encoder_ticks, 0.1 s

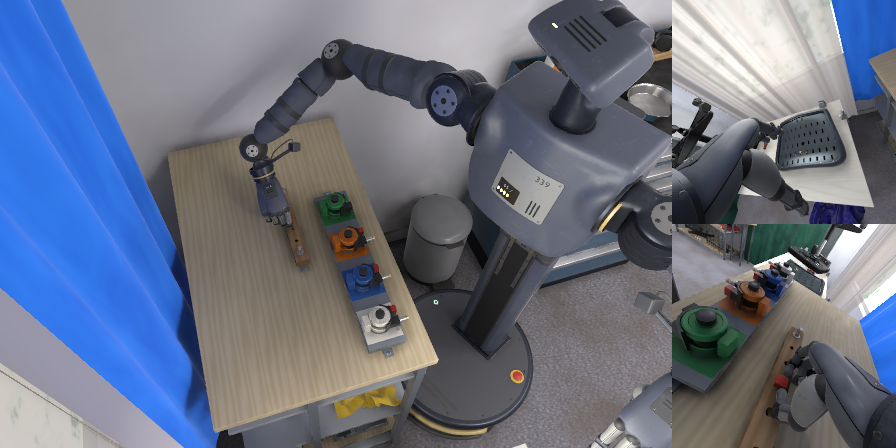R joints 22 79 -57 74 133 -61 -95, 355 -488 26, -16 7 -98, 41 91 -1, 10, tips 17 29 107, 18 65 108, 6 44 74, -10 40 66, -21 39 60. L joints 78 96 -47 134 90 -83 39, 380 360 407, 0 0 -100, -100 0 0, 96, tips 15 12 123, 21 -106 124, 4 -106 125, -13 -107 122, -28 -104 102. Torso joints 856. Base. Camera 809 235 1199, -38 -43 -82, -75 66 0
2301,2946,1402,2889,3563,1352,964,10,17,29,107,18,65,108,6,44,74,-10,40,66,-21,39,60,2940,3144,1510,3570,3067,1107,2496,96,15,12,123,21,-106,124,4,-106,125,-13,-107,122,-28,-104,102,856,0,0,2048

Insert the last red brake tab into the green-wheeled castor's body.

2301,2947,1402,2889,3563,1352,964,3,17,34,107,18,60,108,6,44,74,-10,40,66,-21,39,59,2940,3144,1510,3569,3067,1108,2496,96,15,12,123,21,-106,124,4,-106,125,-13,-107,122,-28,-104,102,856,0,0,2048
